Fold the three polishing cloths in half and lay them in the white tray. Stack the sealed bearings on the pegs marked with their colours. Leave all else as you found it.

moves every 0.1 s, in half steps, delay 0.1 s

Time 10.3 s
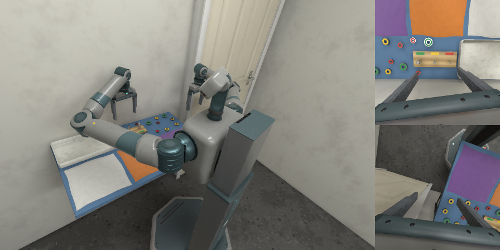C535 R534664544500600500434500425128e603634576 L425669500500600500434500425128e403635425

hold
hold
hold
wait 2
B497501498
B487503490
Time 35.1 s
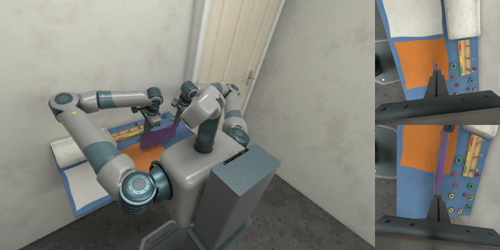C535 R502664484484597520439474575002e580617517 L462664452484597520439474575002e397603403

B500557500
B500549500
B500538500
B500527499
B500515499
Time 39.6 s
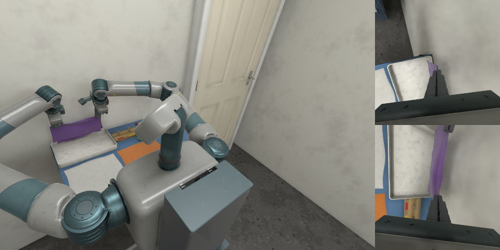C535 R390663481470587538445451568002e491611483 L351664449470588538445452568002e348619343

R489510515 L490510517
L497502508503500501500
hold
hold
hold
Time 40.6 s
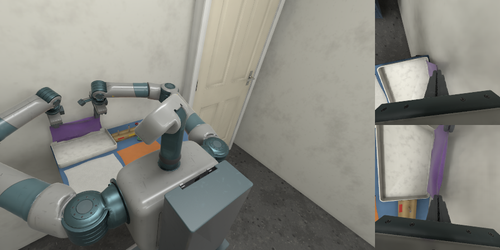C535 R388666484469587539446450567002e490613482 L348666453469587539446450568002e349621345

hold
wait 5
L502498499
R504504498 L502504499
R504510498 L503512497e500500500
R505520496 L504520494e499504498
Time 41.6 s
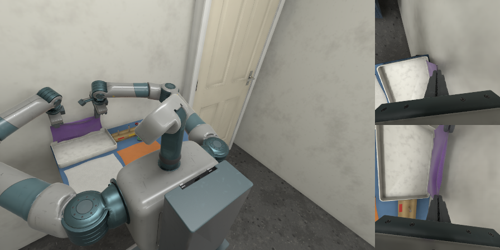C535 R388666484469587539446450567002e491613483 L348667453469587539446450568002e349621345

R504526494500498500500 L506524493e498512494
R507532491 L509528490500498500500
R511534489 L512532486
R515534485 L516534480
R519532479 L518532477
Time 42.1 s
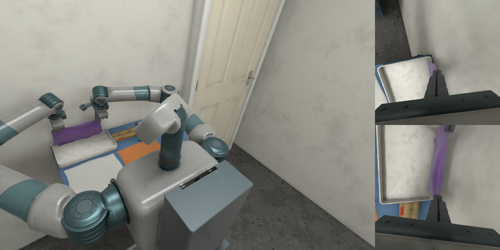C535 R389673483469587539445450567002e491617483 L350673451469587539445450567002e348623344

R523530473 L524530475
R525530472 L526530474
R526530474 L526530474
R526530474 L525528472
R526528474 L525528472
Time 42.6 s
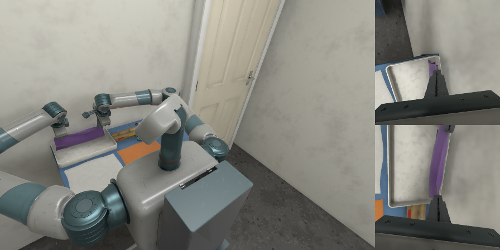C535 R393680478468587539445450567002e493621485 L354680446468587539445450567002e347627340

R525526472 L523528473
R525526472 L525528472
R525528472 L525526472
R525528472 L525526472
R523528473 L525528472
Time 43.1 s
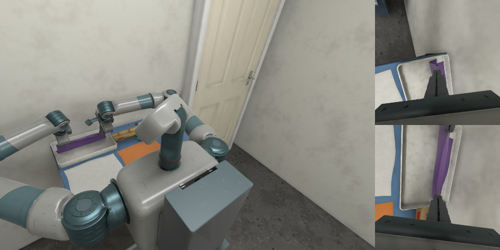C535 R398686472468587539445450567002e494624486 L359686440468587539445450567002e346630336

R525528472 L526528474
R526528474 L524528475
R526528474 L523528473
R524526475 L523526473e499512487
R522524475 L522522475e498508490
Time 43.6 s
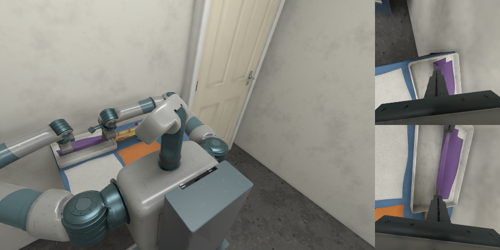C535 R403692466468587539445450567002e495628486 L363693434468587539445450567002e346634333

R520520476e498510501 L521518478
R518516481e502510499 L518516481
R513508486 L513508486
hold
L507502495
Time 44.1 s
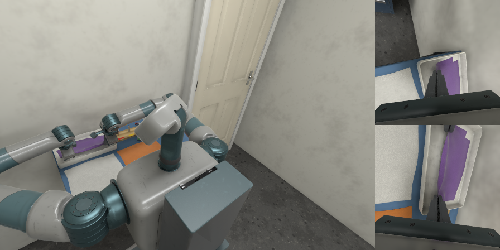C535 R406696462468587539445450567002e495630486 L367696430468587539445450567002e345635331

R504498498
hold
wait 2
L502498499501500502516
hold
L502498499
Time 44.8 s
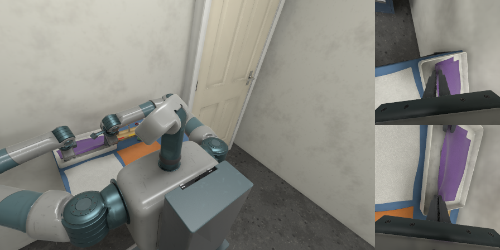C535 R406696462469587539445450567002e495630486 L367697430468587539445450567019e345635331

L502496499500500500500
hold
hold
hold
L504488498497500499500
L505480496494500496500
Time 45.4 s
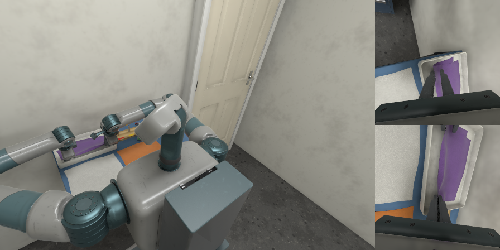C535 R406696462469587539445450567002e495630486 L367697430468586539445450567018e345635331

L507468497491500493500
L507466497487500490500
L506470498486500488500
L502476499486500488496
L501486502483500485500
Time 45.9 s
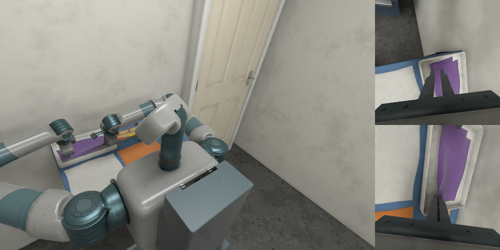C535 R406696462469587539445450567002e495630486 L368691429473590533443457570018e346631332

L498494505477500482496
L494502511474500479500
L488506518471500478500
L485514526473500477500
L482518529474500479497
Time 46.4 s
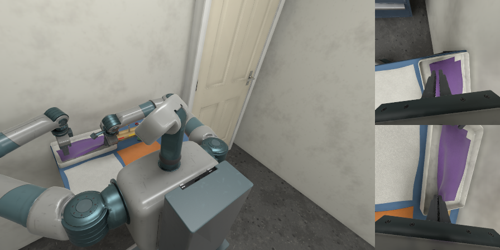C535 R406696462469587539445450567002e495630486 L366691431486597517438478575010e347628339

L482522529477500482500
L482520525480500484500
L490512517
L497504508494500496500
hold
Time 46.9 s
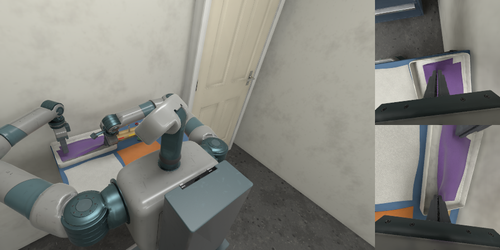C535 R406697462469587539445450567002e495630486 L362695437500600501437500578005e350630352

L502498499
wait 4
L502498499
hold
hold
L502508499
L502516499
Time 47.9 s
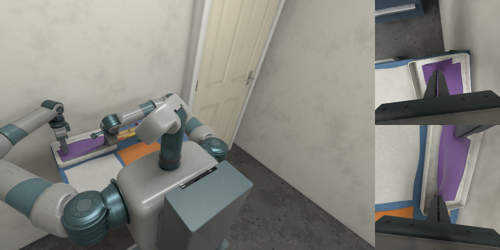C535 R406696462469587539445450567002e495630486 L362695437500600500437500578005e351630352

L502522499
L502520499
L502514499
L502510499
R502498499 L502506499
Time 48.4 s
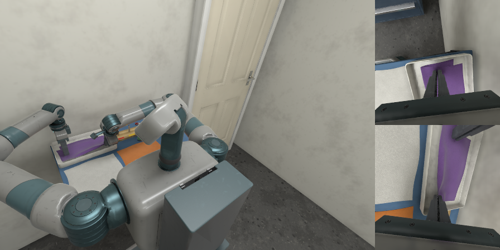C535 R406696462469587539445450567002e495630486 L362700437500600500437500578005e351632352

L504504498
L502502499
L502500499500500500497
hold
L504500498500500500507
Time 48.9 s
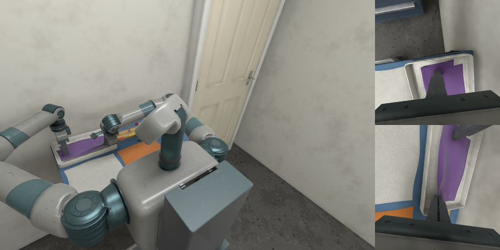C535 R406696462469587539445450567002e495630486 L362701437500600500437500578000e351633352

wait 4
L502502499
L502504499
hold
hold
L503502497
L505500496
L506500493
L507500491
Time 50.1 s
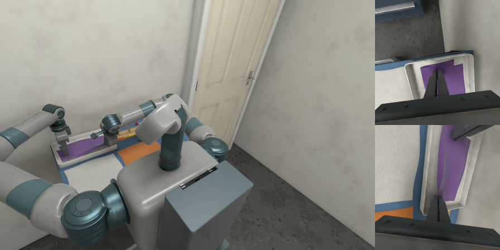C535 R406697462468587539445450567002e495630486 L362701437500600500437500578004e351633352

L509500490
L509500490
L508500488
L508500488
hold
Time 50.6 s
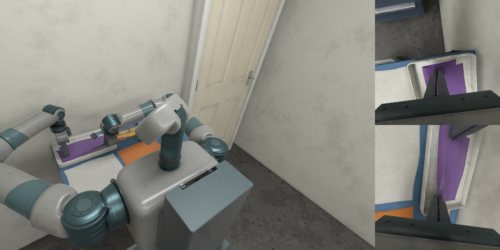C535 R406696462469587539445450567002e495630486 L363701435500600500437500578004e350633351

hold
L503500497
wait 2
L505500491
L506500489
L508500483
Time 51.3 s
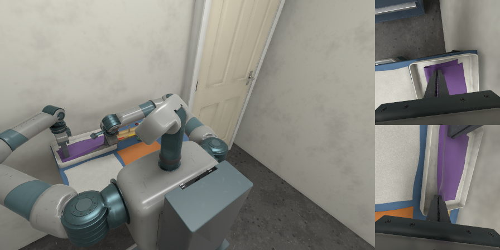C535 R406696462469587539445450567002e495630486 L364701434500600500437500578004e350633350

L508500483
L508500483
L506500484
L506500489
hold
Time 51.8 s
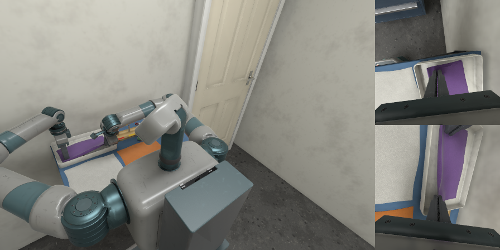C535 R406696462468587539445450567002e495630486 L365701431500600500437500578004e349633347

hold
hold
R502498499500500500516 L503498497
L503492497
L501486497
L502478499
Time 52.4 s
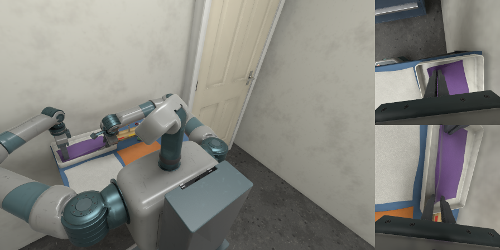C535 R406697462469587539445450567018e495630486 L365700430500600500437500578004e349633347

R504494498 L502472499
R506490498 L502472499e500480504
Re503502501 L502478499e502484504
hold
hold
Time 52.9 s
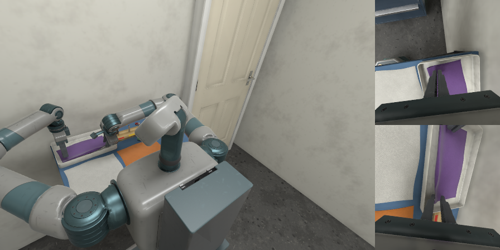C535 R407695461469587539445450567018e495630486 L365696430500600500437500578004e349630346

hold
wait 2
R504488498498500501500 L504488500500500500504
R503476497497500499505 L504476498500500500506
R505462496494500496500 L506462498
R508456492493500494500 L508456492501500502504
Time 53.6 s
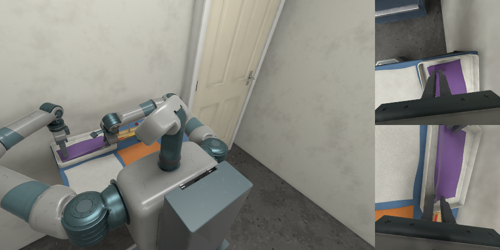C535 R407694461469587538445451567020e496629487 L365694430500600500437500578010e349629347

R510456487493500494500 L511456489
R515462483492500492500 L513462484500500500505
R521474474489500489500 L521474474
R527486462485500489504 L531488461500500500504
R540496446484500487500 L547496441
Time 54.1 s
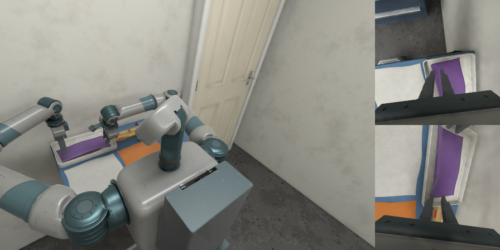C535 R409686458473590533442457570023e495624486 L367686428500600500437500577019e348626345

R553500430483500485503 L559500425500500500505
R561502418483500485500 L569502412e488500446
R563502413482500484500 L574504408497500499503
R559504419483500486500 L568504415
R556510426483500486504 L562508426
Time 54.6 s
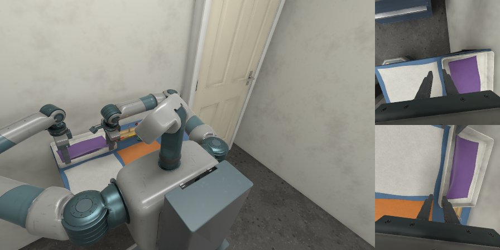C535 R419686444482596522439472574031e494623486 L378686412499600501437499578031e346626334

R550514438483500486500 L553512436
R545518442484500487500 L549518442499500498504
R542524445484500487500 L546524446
R541528448484500487503 L543528449
R537530454486500488500 L538532456
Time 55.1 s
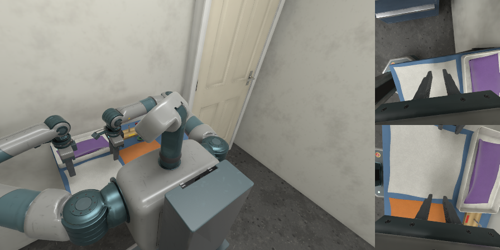C535 R429689430492599510437487577035e492627485 L389690398499600501437499578035e345628326

R531530461487500490500 L532532463499500498503
R526528469490500491500 L525528472
R520522476492500492500 L517520480
R513514486 L512512488
R506506493497500499500 L507504495
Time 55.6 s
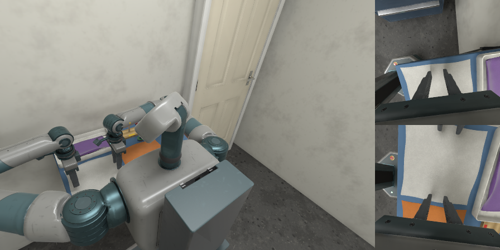C535 R435696422499600501437499577038e492633484 L395696391500600501437500578038e345632323

hold
R503498501
hold
R503500501
R503508501 L503506501
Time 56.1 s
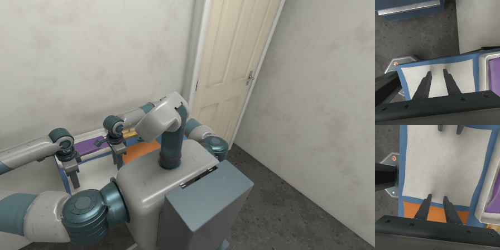C535 R435697421500600500437500577038e492634484 L396697390500600500437500578038e345632323

R501516502 L503516501
R501520502 L501522502
R501520502 L501520502
R503516501 L500516500
R504514500 L502512499
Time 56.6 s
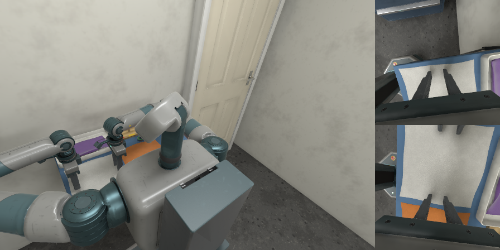C535 R435700422500600500437500577038e492636484 L396700390501600500437500578038e345634323

R504510500 L502510499
R502508499 L502506499
R502504499 L502504499
hold
hold
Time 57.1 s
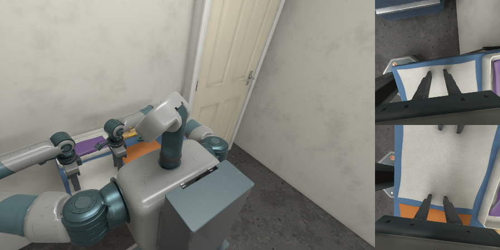C535 R435702422500600500437500577038e492638484 L396702390500600500437500578038e345635322

R502504499500500500496 L502504499498500501495
hold
hold
L504504498500500500500
R503504501500500500494 L504504498500500500495
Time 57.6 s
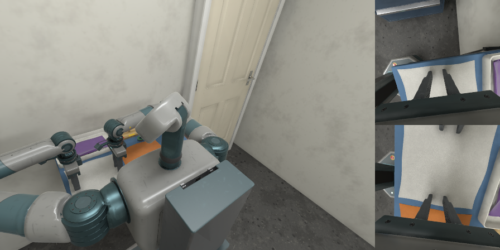C535 R435702422500600500436500577035e492638484 L396702390500600500437500578034e345635323

hold
R503504501500500500495 L502504499500500500495
hold
R503504501500502500495 L502504499500500500494
hold
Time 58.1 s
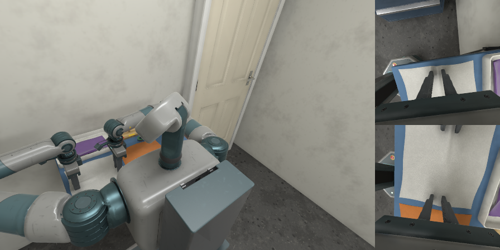C535 R435702422500600500436500577022e492638484 L396702390500600500437500578021e345635323

R502504499500500500494 L502504499500500500495
hold
R504504498500500500495 L502506499500500500495
hold
R504504498498500501496 L504506498500500500496
